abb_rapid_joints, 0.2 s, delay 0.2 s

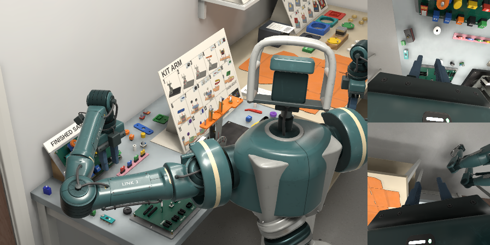R joints 93 97 -63 125 -72 115 -25, 271 -411 959, 0 0 -100, -84 55 0, 40. L joints 127 90 -105 119 -75 110 62, 312 400 931, -5 -5 -100, 50 -87 2, 32. Torso joints 252. Base. Camera -1003 693 1935, 78 -31 -54, -37 -93 0
T_ROB_R: MoveAbsJ [93.2,96.6,-62.8,124.9,-71.8,114.5,-24.6], vmax, fine, tool0;
T_ROB_R: g_MoveTo 40.3;
T_ROB_L: MoveAbsJ [127.2,89.7,-105.0,119.0,-74.8,110.0,62.4], vmax, fine, tool0;
T_ROB_L: g_MoveTo 31.7;
Set_torso [252.3];
Set_base [0.0,0.0,0.0];

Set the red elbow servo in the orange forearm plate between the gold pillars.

T_ROB_R: MoveAbsJ [93.2,96.6,-62.8,124.8,-71.9,114.6,-24.6], vmax, fine, tool0;
T_ROB_L: MoveAbsJ [128.2,98.2,-113.3,109.6,-81.3,108.8,65.1], vmax, fine, tool0;
Set_base [0.0,-0.1,0.0];
